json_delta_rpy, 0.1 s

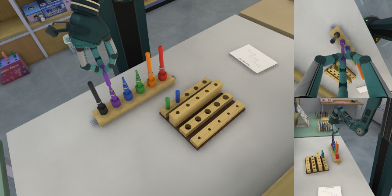R 315 -299 199, 0 0 -100, -35 94 0, 8, tips 0 -12 152, 12 7 152, -11 6 152. Camera 746 -411 546, -56 31 -77, 59 80 -11

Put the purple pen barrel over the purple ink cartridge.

{"arm": {"position": {"x": -0.1, "y": 0.2, "z": -3.6}, "grip": 0.00}}
